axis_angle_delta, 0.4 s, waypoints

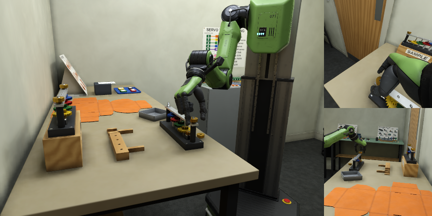R 666 -113 102, 17 37 -92, 91 -42 0, 29, tips 16 17 123, 13 78 129, 6 44 73, -10 40 66. Base. Camera 1329 148 312, -84 -48 -24, -50 87 0

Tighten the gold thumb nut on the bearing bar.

position: 0.0 0.0 0.0; gripper: 2.7; thumb: -0.1 0.3 0.2; index: -0.1 0.4 -0.1; middle: 0.0 0.0 0.1; ring: 0.0 0.0 -0.1
base: 0.0 0.0 0.0
